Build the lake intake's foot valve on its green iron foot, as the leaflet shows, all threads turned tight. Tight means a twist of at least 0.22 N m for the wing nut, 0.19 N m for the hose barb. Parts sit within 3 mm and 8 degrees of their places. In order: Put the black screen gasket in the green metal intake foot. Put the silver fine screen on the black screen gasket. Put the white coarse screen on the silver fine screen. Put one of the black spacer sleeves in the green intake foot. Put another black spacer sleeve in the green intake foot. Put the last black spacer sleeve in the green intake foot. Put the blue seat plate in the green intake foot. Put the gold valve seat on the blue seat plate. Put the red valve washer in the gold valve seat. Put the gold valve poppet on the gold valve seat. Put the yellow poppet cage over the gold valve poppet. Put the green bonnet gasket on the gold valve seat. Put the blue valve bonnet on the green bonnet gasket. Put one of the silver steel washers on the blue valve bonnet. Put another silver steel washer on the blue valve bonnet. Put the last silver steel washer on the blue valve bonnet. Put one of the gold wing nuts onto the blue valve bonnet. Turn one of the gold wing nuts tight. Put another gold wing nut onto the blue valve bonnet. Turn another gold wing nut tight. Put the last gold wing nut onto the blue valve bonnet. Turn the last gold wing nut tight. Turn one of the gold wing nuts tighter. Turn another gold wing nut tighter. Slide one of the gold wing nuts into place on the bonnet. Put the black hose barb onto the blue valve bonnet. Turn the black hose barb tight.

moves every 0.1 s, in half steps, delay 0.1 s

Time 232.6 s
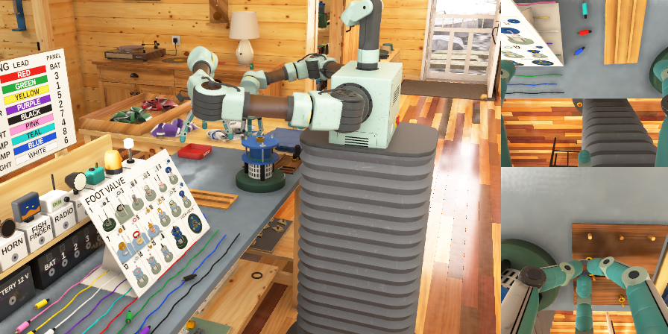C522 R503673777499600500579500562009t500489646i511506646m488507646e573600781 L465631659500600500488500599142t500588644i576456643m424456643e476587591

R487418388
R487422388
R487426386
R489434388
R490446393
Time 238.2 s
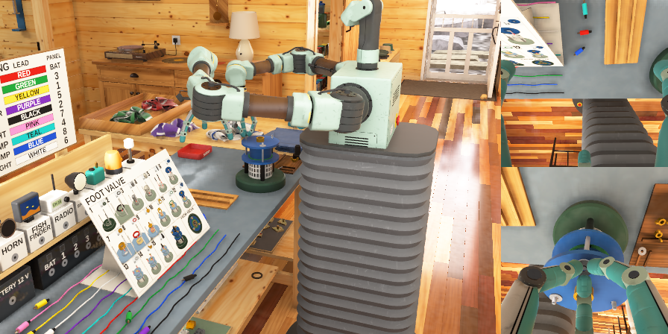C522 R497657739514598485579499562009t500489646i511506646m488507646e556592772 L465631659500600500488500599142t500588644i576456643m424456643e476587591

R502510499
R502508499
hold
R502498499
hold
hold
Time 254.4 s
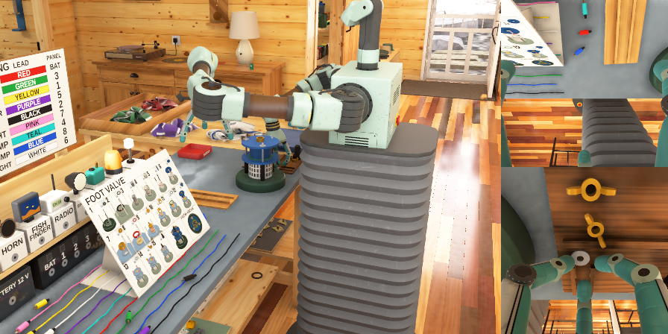C522 R532699768516599494579491561027t500478647i519511647m481511646e586611784 L465631659500600500488500599142t500588644i576456643m424456643e476587591

R501492496510500522500
R499492496508500517500
R499494496505500512500
hold
hold
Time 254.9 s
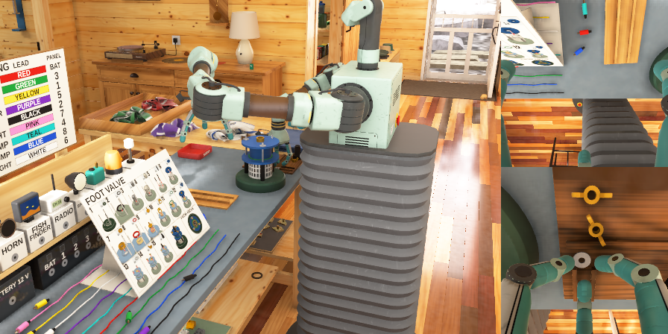C522 R532698768501600500579500561027t500478647i519511647m481511646e594610786 L465631659500600500488500599142t500588644i576456643m424456643e476587591

hold
hold
R501500496500496500500
R499502496
R499506496500494500500
R499512498
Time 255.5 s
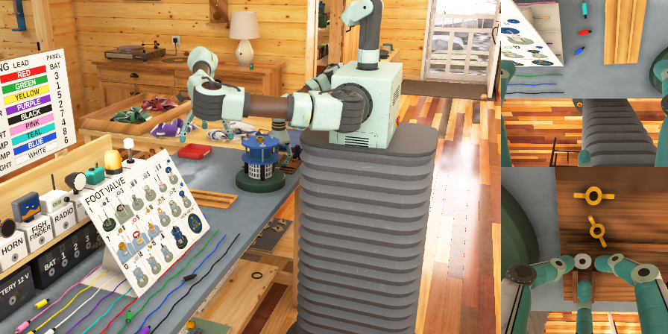C522 R531699768500600500578500562027t500478647i519511647m481511646e594611786 L465631659500600500488500599142t500588644i576456643m424456643e476587591

R501516498
R501514498
R501510498
hold
R502504499i500499500
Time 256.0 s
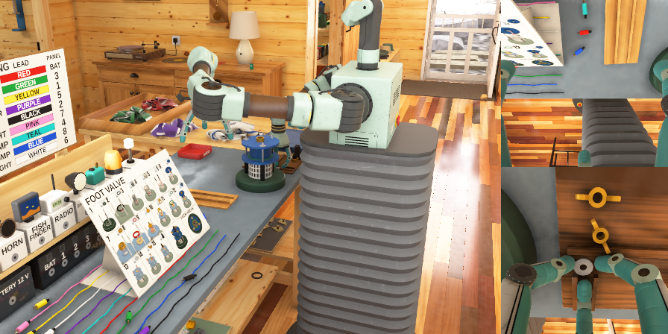C522 R531702768500600500577500563027t500479647i519511647m481511646e593612786 L465631659500600500488500599142t500588644i576456643m424456643e476587591

Rt500499500i500499500
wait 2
Rt500505500i493496500m507496500
Rt500504500i497498500m503499500
Rt500504498i495497498m505497498
Rt500507497i492495496m508496496
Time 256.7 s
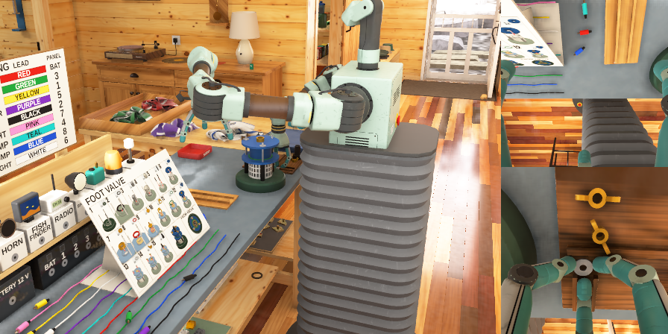C522 R531702768500600500577500563019t500482646i515509646m485509646e592612786 L465631659500600500488500599142t500588644i576456643m424456643e476587591

hold
hold
hold
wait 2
R503498497
R503490497
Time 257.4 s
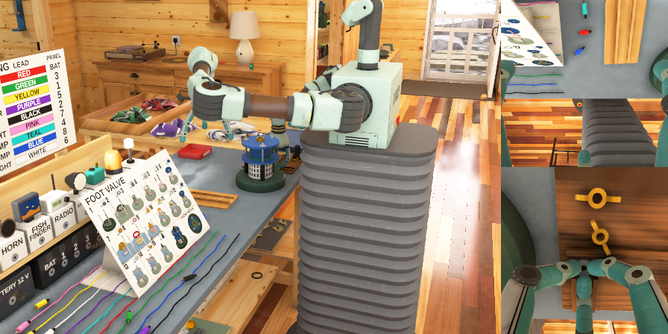C522 R531702768500600500577500563010t500487644i511506644m489506644e592612786 L465631659500600500488500599142t500588644i576456643m424456643e476587591

R503478497
R502462499
R501444498
R501418498
R499394496
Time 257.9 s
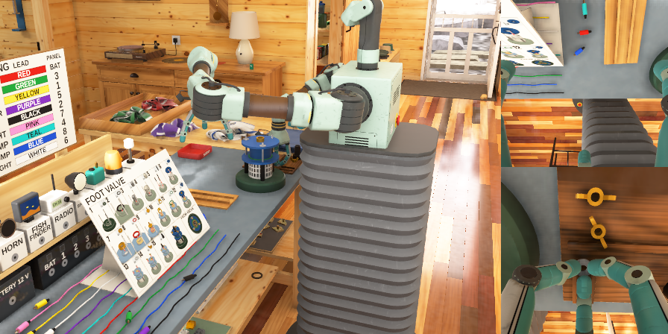C522 R531697768500600500577500563010t500487644i511506644m489506644e594610786 L465631659500600500488500599142t500588644i576456643m424456643e476587591

R497376489
R495370480
R492372462
R488378449e474446497 Le499502502
R481388430500502500500
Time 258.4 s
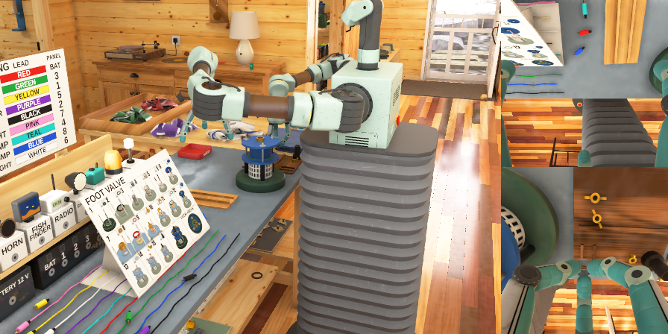C522 R530671764500600500577500563010t500487644i511506644m489506644e595598787 L465631659500600500488500599142t500588644i576456643m424456643e476587591

R477400416
R474416409501502498500
R476434410501502498500
R481464424
R486494442500502500500
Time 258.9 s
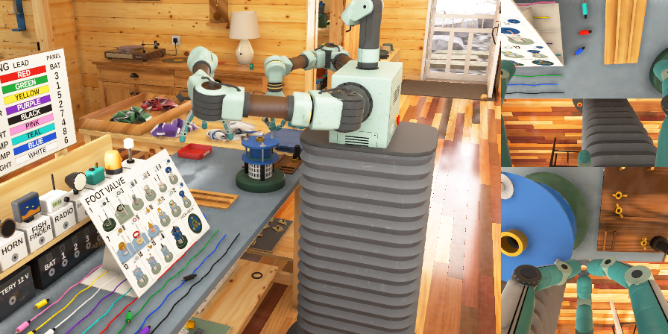C522 R525652747500600501578500562010t500487644i511506644m489506644e583590785 L465631659500600500488500599142t500588644i576456643m424456643e476587591

R492512464
R497516482
hold
hold
hold
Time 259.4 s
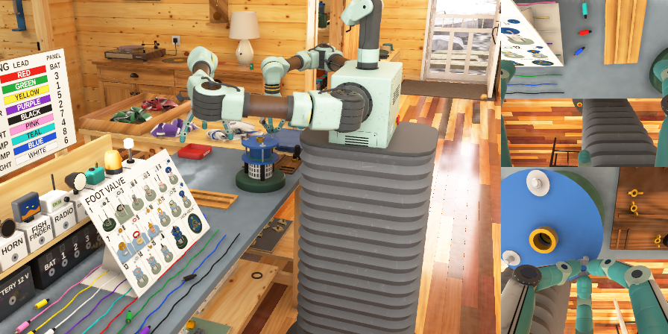C522 R523654741500600500579500562010t500487644i511506644m489506644e580591784 L465631659500600500488500599142t500588644i576456643m424456643e476587591

hold
R502500501
R503500503
R505504506
R503506503
R502510501
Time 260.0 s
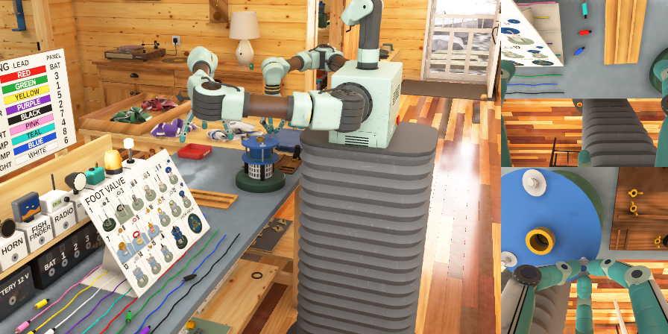C522 R524655742500600500579500562010t500487644i511506644m489506644e580591784 L465631659500600500488500599142t500588644i576456643m424456643e476587591

R501510498
R501510498
R501510498
R501496498
R502494499
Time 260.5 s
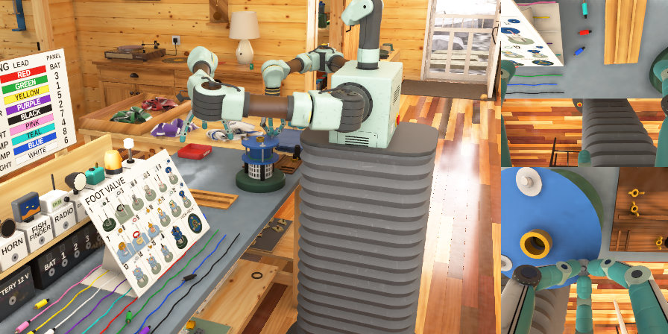C522 R524657742500600500579500562010t500487644i511506644m489506644e580593784 L465631659500600500488500599142t500588644i576456643m424456643e476587591

hold
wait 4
R501496498
R501494498
hold
R503498497
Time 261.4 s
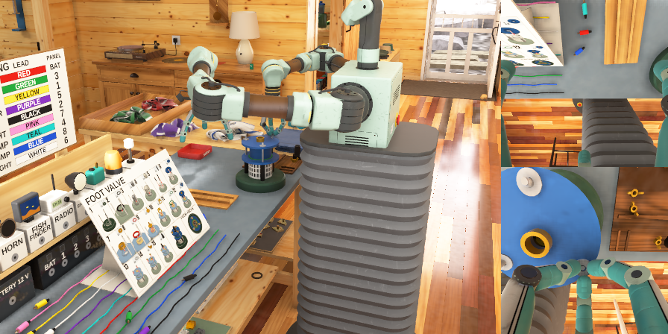C522 R524657743500600500579500562010t500486644i511506644m488506644e580593784 L465631659500600500488500599142t500588644i576456643m424456643e476587591

R503504497
R503506497
R501508498
R501506498
R501506498
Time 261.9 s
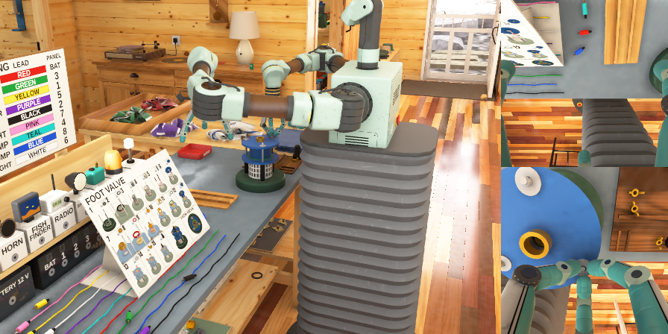C522 R524657742500600500579500562010t500486644i511506644m488506644e580593784 L465631659500600500488500599142t500588644i576456643m424456643e476587591

R503506497
hold
hold
R501498498
R501498498
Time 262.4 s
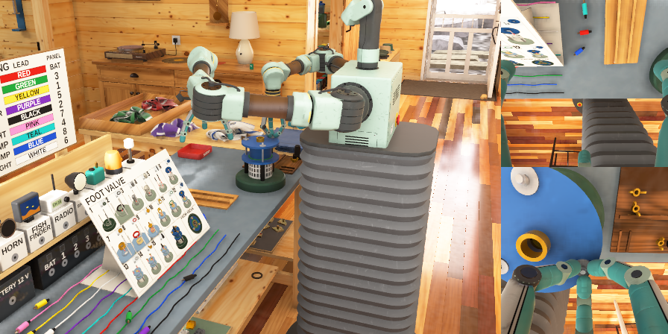C522 R524659742500600500579500562010t500486644i511506644m488506644e580594784 L465631659500600500488500599142t500588644i576456643m424456643e476587591

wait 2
Ri498499499m503499499
R502496499t500495501i504502500m497502500
Rt500485502i513508502m488508502
R502492499t500480502i518511502m482510502
R501478498m485509502
R504464501500504500500i509505501m491505501
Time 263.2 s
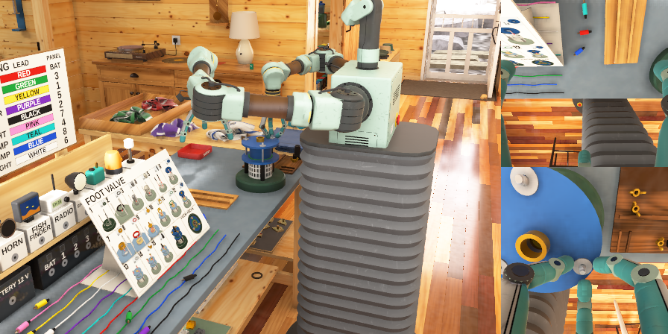C522 R524659742500600500579500562033t500474646i520512646m480512646e580594784 L465631659500600500488500599142t500588644i576456643m424456643e476587591

R514460517500520500500
R528468539500540500500
R543494567500566500500
R556524587500586500500
R563548598500596500500
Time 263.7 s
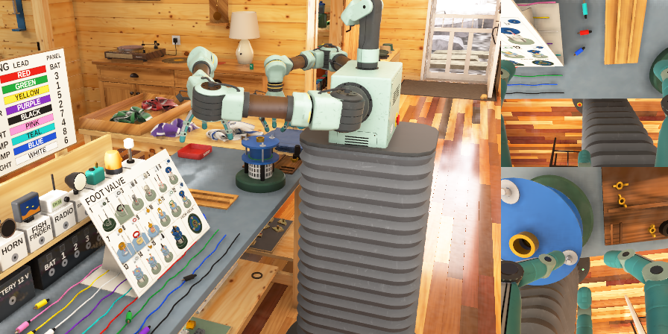C522 R527653748500600500589500545051t500466646i529517647m471517647e587592786 L465631659500600500488500599142t500588644i576456643m424456643e476587591

R565562598500598500500
R564570596500596500500
R560576593500592500500
R556584585502586501500
R550592577502578501500
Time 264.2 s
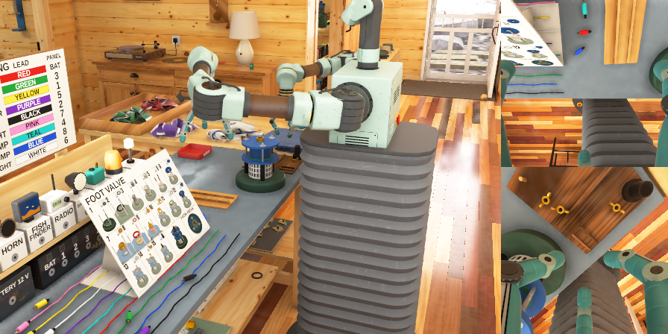C522 R541668771500600499595500470051t500466646i529517647m471517647e611601788 L465631659500600500488500599142t500588644i576456643m424456643e476587591

R542598562502564501500
R532600547500548500500
R521590529500530500500
R513574514502516501500
R505548504502506501500
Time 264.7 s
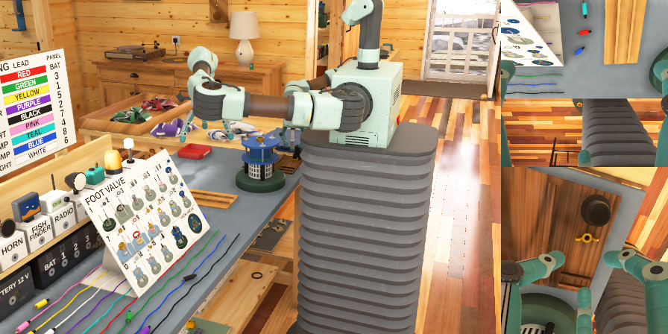C522 R548688783500600499577499436051t500466646i529517647m471517647e615606787 L465631659500600500488500599142t500588644i576456643m424456643e476587591

R502528499
R501512498
hold
hold
hold
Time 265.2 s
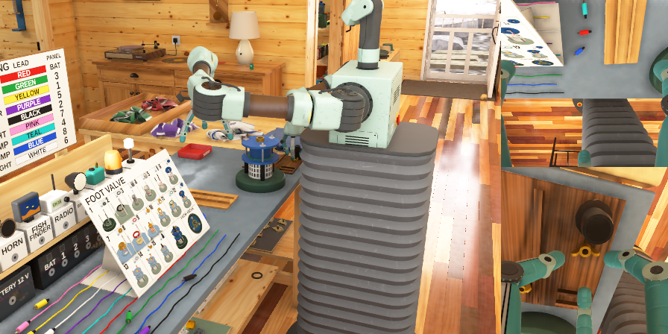C522 R549695783500600500575500434051t500466646i529517647m471517647e614608787 L465631659500600500488500599142t500588644i576456643m424456643e476587591

R501508496
R502520494500502500500
R502524494
R501520496
hold
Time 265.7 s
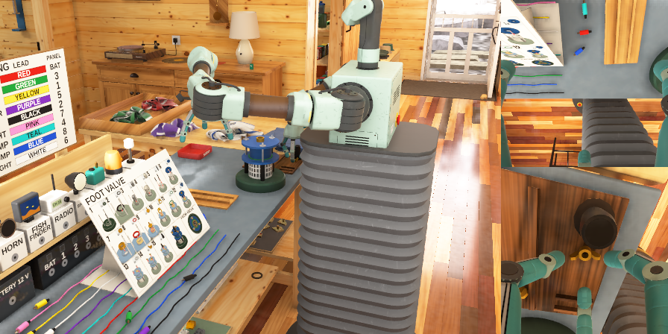C522 R549698783500600500575500434051t500466646i529517647m471517647e613609787 L465631659500600500488500599142t500588644i576456643m424456643e476587591

hold
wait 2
Rt500505500i496498500m505497500
hold
Rt500505500i496497500
Rt500501500i499499500m501499500
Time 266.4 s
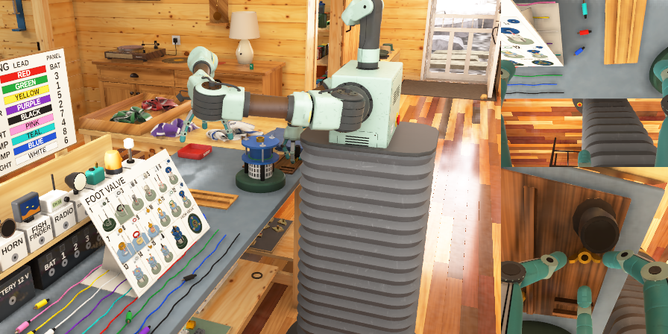C522 R549700783500600500575500433043t500470646i526515647m475514647e613610787 L465631659500600500488500599142t500588644i576456643m424456643e476587591

Rt500503499i495497498m505497498
hold
Rt500504499i496497499
hold
hold
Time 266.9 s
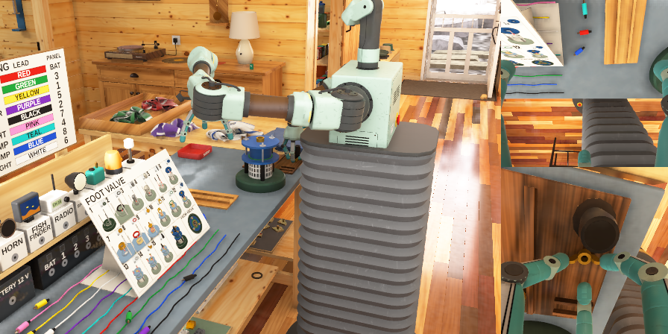C522 R549700783500600500575500433037t500472646i524515646m480512645e613610787 L465631659500600500488500599142t500588644i576456643m424456643e476587591

hold
R502492499
R503484497
R501466496e499486502
R501448496e503476503
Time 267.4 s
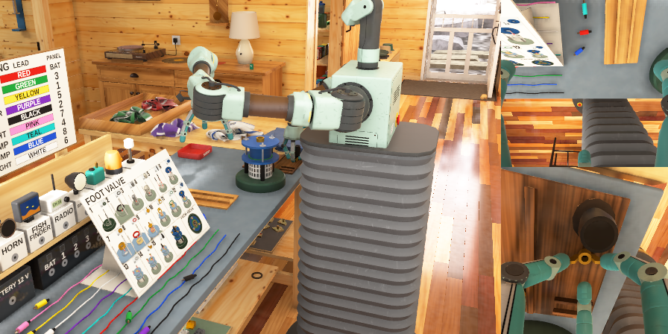C522 R549699783500600500575500433037t500472646i524515646m480511645e613610787 L465631659500600500488500599142t500588644i576456643m424456643e476587591

R500424494500496500500
R497398489500490500500
R489380474500472500500
R479376456500448500500
R467384436500424500500
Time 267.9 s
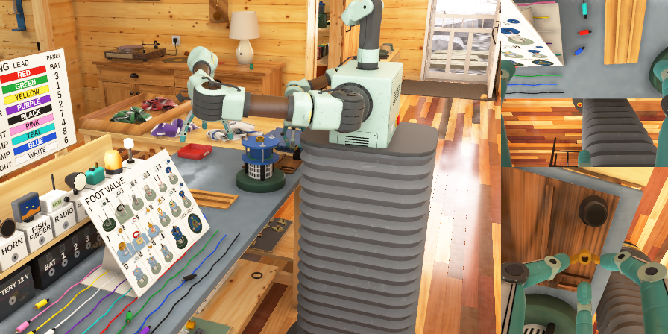C522 R548682782500600500578500438037t500472646i524515646m480511645e616603787 L465631659500600500488500599142t500588644i576456643m424456643e476587591

R458398421501404498500
R453412411501394498500i498496498
R452426407501388498500
R453436405500386500500
R453440405500384500500e410464493
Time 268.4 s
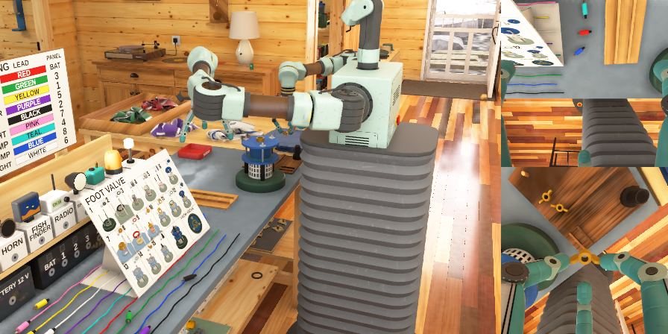C522 R540662766500600500600500500037t500472646i524515646m480511645e606598788 L465631659500600500488500599142t500588644i576456643m424456643e476587591

R453442405500384500500e404456487
R451442404500384500500e399454481
R451444404500386500500
R451444404498386499500
R451448404498386499500
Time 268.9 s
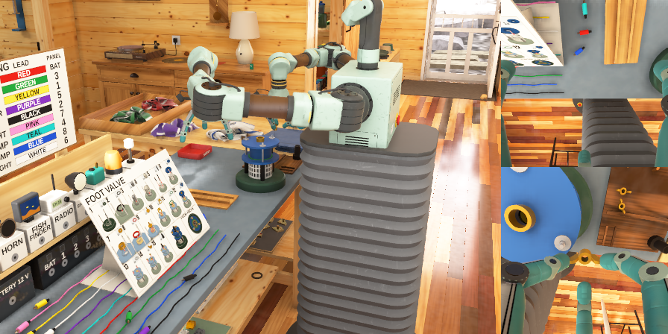C522 R529650746500600501565500576037t500472646i524514646m480511645e587589785 L465631659500600500488500599142t500588644i576456643m424456643e476587591

R451456404500384500500
R454476409500388500500
R456502414500396500500
R466528432500416500500
R478546454500444500500
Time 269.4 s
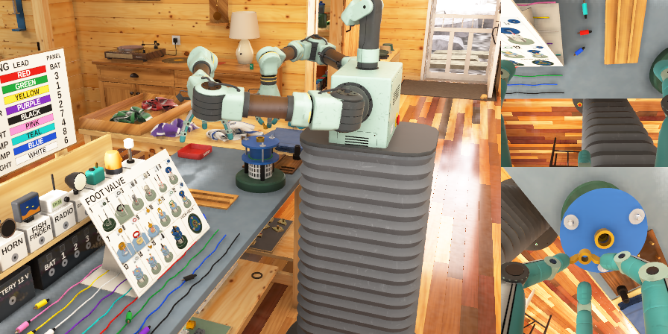C522 R518643727500600500488500599037t500472646i524514646m480511645e567581777 L465631659500600500488500599142t500588644i576456643m424456643e476587591

R491548474500470500500
R497538489
R501522496498496501500
R502510499
hold
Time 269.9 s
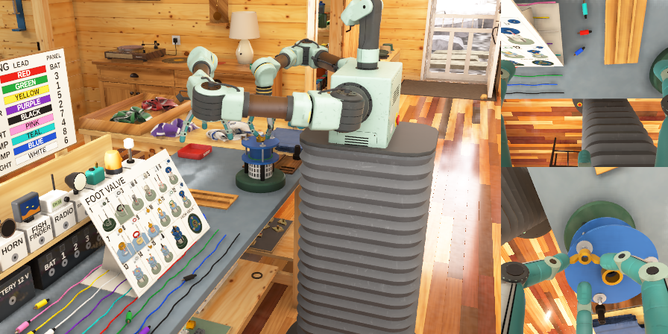C522 R515652721501600500462500593037t500472646i524514646m480511645e560585774 L465631659500600500488500599142t500588644i576456643m424456643e476587591

hold
hold
R502500499
R502502499
R504506499
R504508499
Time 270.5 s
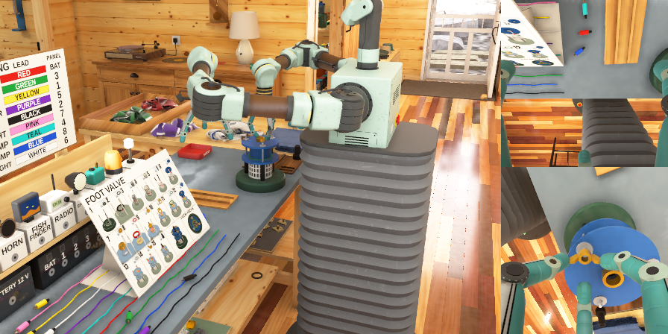C522 R515652721500600500462500593037t500472646i524514646m480511645e560586774 L465631659500600500488500599142t500588644i576456643m424456643e476587591

R502510499
R502510499
R501508498
hold
hold
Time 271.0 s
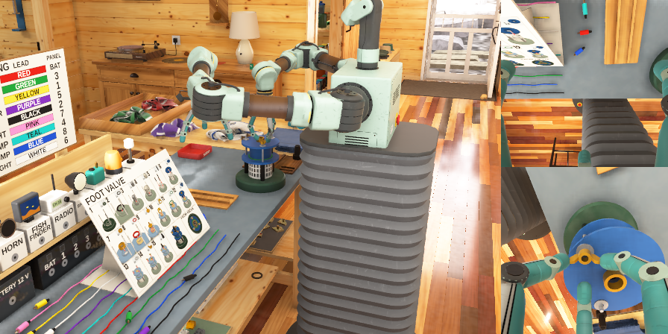C522 R515655721500600500463500593037t500472646i524514646m480511645e560587774 L465631659500600500488500599142t500588644i576456643m424456643e476587591

R502498499
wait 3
R501498498500498500500i499497500
R501496498502492501500t500501500i500499500
R497498497502468501500t500499500i501500500m499500500
R492498493502440501500t500498500i502501500m498501500
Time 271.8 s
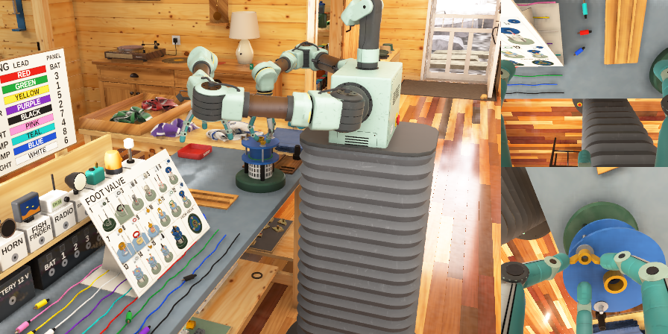C522 R515655721500600500461500592037t500472646i525515646m480511645e560587774 L465631659500600500488500599142t500588644i576456643m424456643e476587591

R490500491500408500500t500498500
R490500491500382500500t500498500m498501500
R491500489500366500500i499500500m497502501
R493500490500366500500i500500501m496503501
R496500493500404500500t500499500i501500500m496503501
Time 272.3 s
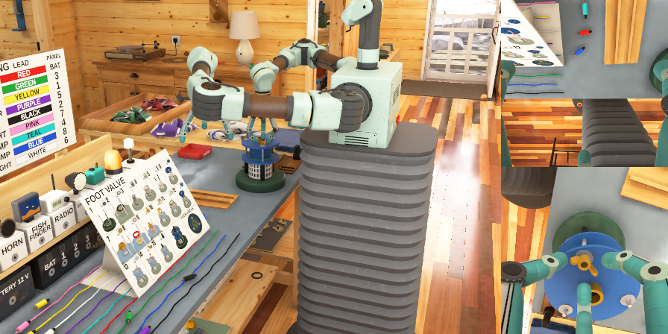C522 R513656719500600500408500539042t500469646i526515646m477513645e557582772 L465631659500600500488500599142t500588644i576456643m424456643e476587591

Rm497502501
Ri501500500m498501501
R502498499500496500500
hold
hold
